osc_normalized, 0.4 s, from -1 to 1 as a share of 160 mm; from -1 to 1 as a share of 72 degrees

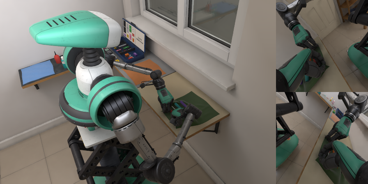R 373 -110 13, 1 2 -100, 2 100 2, 0, tips 16 46 120, 23 57 123, 6 56 123, -10 42 57, -22 41 51. L 374 24 13, 0 -2 -100, 2 100 -2, 0, tips 16 -44 120, 23 -57 124, 6 -57 123, -10 -41 57, -22 -41 52. Base. Camera -101 -771 956, 29 71 -65, 88 -45 -10

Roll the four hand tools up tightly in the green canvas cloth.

[-0.080, -0.014, 0.080, -0.009, -0.001, 0.010, 1.00, -0.001, 0.006, 0.002, 0.000, -0.007, 0.001, 0.000, -0.006, 0.000, 0.002, 0.007, -0.004, 0.000, 0.000, 0.000, -0.087, 0.020, 0.071, 0.007, -0.007, 0.014, 1.00, 0.005, -0.014, -0.002, -0.005, 0.015, -0.001, 0.000, 0.017, -0.002, -0.001, -0.009, -0.004, 0.000, 0.000, 0.000, 0.000, 0.000, 0.000]
